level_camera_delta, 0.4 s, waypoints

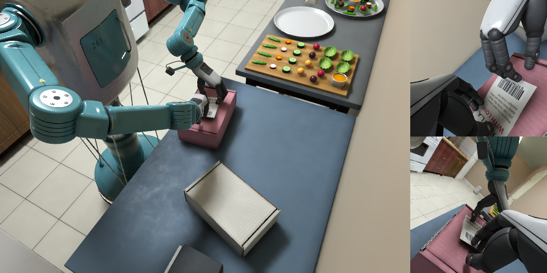R -52 689 634, 9 97 22, 37 -24 90, 17, tips 15 31 125, 21 63 126, 4 62 125. L -12 701 733, 3 100 -2, -91 4 42, 33, tips 15 -23 124, 21 -72 126, 4 -71 125. Base. Camera 790, -4 78 62, 100 5 0

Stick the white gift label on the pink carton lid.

R479479461499511501526t500484500i500516500m500517500 L497494498502497500502t500502501i500501500m500500500 B500500500
